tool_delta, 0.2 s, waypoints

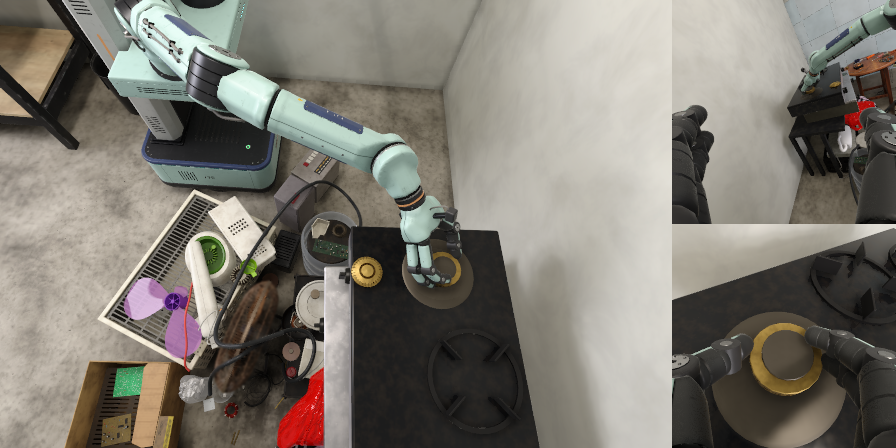R 282 727 227, 54 64 -54, -63 -11 -77, 62, tips 0 -44 177, 15 30 176, -15 51 179. L 78 470 1046, 34 7 -94, -88 38 -29, 152, tips 0 92 177, 15 -91 178, -15 -91 178. Camera 1481, 4 91 41, 100 -5 0

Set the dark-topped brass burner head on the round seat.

R500500500500500500486t500512498i500502500m500478497 L500500500
